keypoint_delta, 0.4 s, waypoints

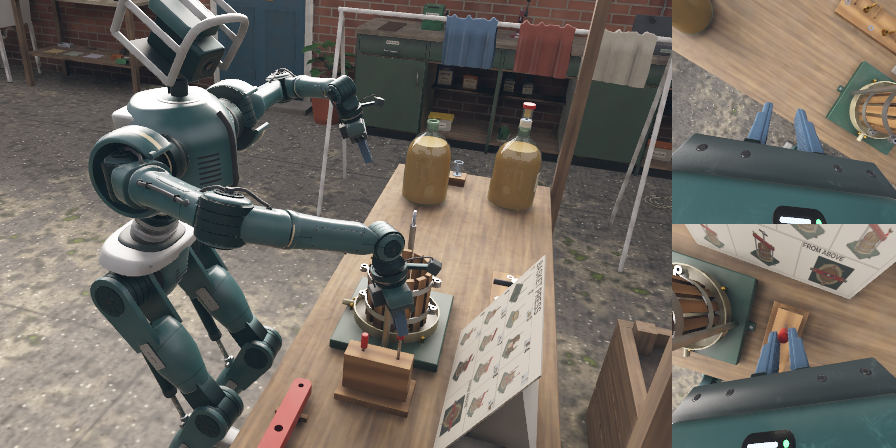R 165 721 943, 25 97 6, 23 0 -97, 14. L 118 596 1568, 40 91 8, 4 7 -100, 32. Base. Camera 913, 2 46 89, 100 -5 0

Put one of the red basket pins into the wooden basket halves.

R499439503503500486497500512 L500500500 B500500500
